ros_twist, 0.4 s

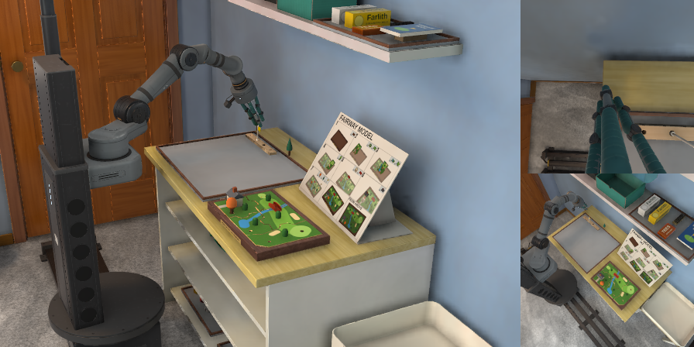R 769 224 45, 46 10 -88, 61 -76 23, 27. Base. Camera -504 -2200 975, 43 81 -39, 88 -47 0

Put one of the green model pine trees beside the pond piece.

twist: {linear: {x: -0.035, y: -0.067, z: 0.118}, angular: {x: 0.00, y: 0.00, z: -0.03}}
gripper: {position: 0.022}
cmd_vel: {linear: {x: 0.000, y: 0.000}, angular: {z: 0.000}}
